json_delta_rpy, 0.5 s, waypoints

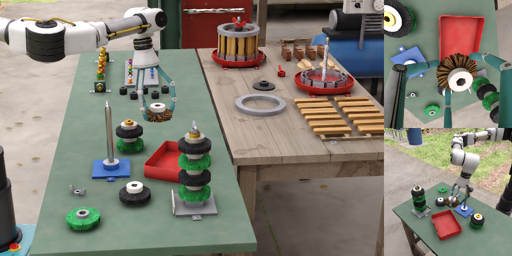R 627 -92 195, 14 -15 -98, 71 -68 20, 82, tips 0 -27 202, 50 29 201, -50 28 201. Base. Camera 889 -1899 947, -7 91 -41, 100 8 0

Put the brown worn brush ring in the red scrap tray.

{"arm": {"position": {"x": 70.3, "y": 15.1, "z": -89.3}, "rotation": {"roll": 0.4, "pitch": -0.6, "yaw": -16.9}, "grip": 0.39, "thumb": {"thumb_x": 0.0, "thumb_y": 7.8, "thumb_z": -1.5}, "index": {"index_x": -11.2, "index_y": -6.8, "index_z": -0.2}, "middle": {"middle_x": 12.5, "middle_y": -6.3, "middle_z": -0.2}}}
